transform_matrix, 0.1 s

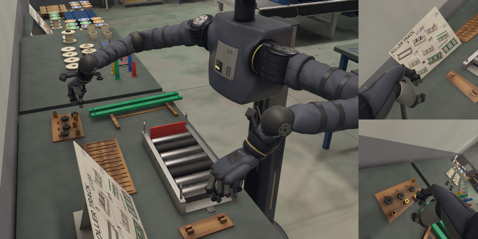R 579 -408 142, 0 1 -100, 29 -96 -1, 27, tips 15 26 125, 24 68 125, 6 68 126, -10 40 66, -21 39 60. L 421 461 234, 0 0 -100, -97 26 0, 27, tips 15 -26 125, 24 -68 126, 6 -68 125, -10 -40 66, -21 -39 59. Base. Camera 837 1027 830, -40 -78 -49, -88 47 -2
right matrix: 0.957 0.291 -0.004 0.579 0.291 -0.957 0.005 -0.408 -0.002 -0.006 -1.000 0.142; gripper: 0.027; thumb: 0.015 0.026 0.125; index: 0.024 0.068 0.125; middle: 0.006 0.068 0.126; ring: -0.010 0.040 0.066; little: -0.021 0.039 0.060
left matrix: -0.257 -0.966 0.002 0.421 -0.966 0.257 0.001 0.461 -0.002 -0.001 -1.000 0.234; gripper: 0.027; thumb: 0.015 -0.026 0.125; index: 0.024 -0.068 0.126; middle: 0.006 -0.068 0.125; ring: -0.010 -0.040 0.066; little: -0.021 -0.039 0.059
base: 0.000 0.000 0.000

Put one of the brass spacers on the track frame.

right matrix: 0.986 0.166 0.002 0.596 0.166 -0.986 -0.003 -0.444 0.001 0.003 -1.000 0.104
left matrix: -0.257 -0.966 0.001 0.421 -0.966 0.257 0.001 0.461 -0.001 0.000 -1.000 0.234; thumb: 0.015 -0.025 0.125; little: -0.021 -0.039 0.060
